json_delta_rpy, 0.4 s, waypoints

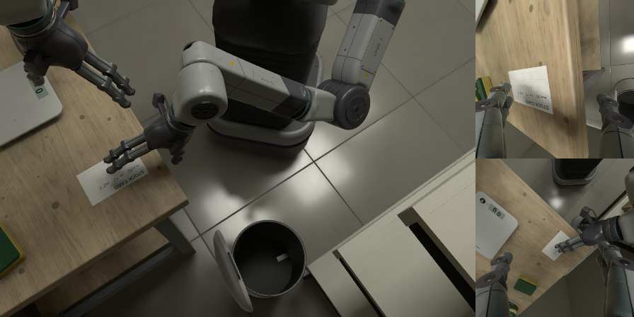R 611 -241 1118, 0 0 -100, 0 100 0, 126, tips 0 -75 146, 12 74 147, -12 74 147. L 645 -175 900, 32 -51 -80, -42 68 -60, 126, tips 0 75 146, 12 -74 147, -12 -74 147. Camera 879 70 1654, -35 -7 -94, -20 98 0

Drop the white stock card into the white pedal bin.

{"right": {"position": {"x": -0.1, "y": 0.0, "z": 0.2}, "rotation": {"roll": -0.1, "pitch": -0.1, "yaw": 0.0}}, "left": {"position": {"x": 0.3, "y": -0.8, "z": -7.2}, "rotation": {"roll": -0.1, "pitch": 0.0, "yaw": 0.0}, "thumb": {"thumb_x": 0.0, "thumb_y": 0.7, "thumb_z": 0.0}, "index": {"index_x": 0.0, "index_y": 0.1, "index_z": 0.1}, "middle": {"middle_x": 0.0, "middle_y": 0.1, "middle_z": 0.1}}}
